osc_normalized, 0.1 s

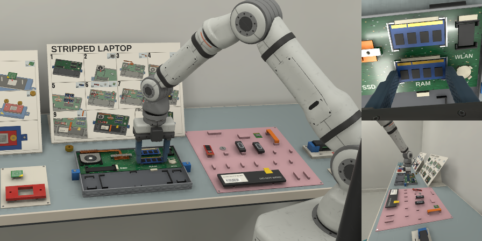R 588 242 31, 0 0 -100, -26 -97 0, 66. Base. Camera -715 975 923, 75 -47 -46, -49 -87 8

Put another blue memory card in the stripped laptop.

[0.000, 0.000, 0.000, 0.000, 0.000, 0.000, -0.03, 0.000, 0.000, 0.000]
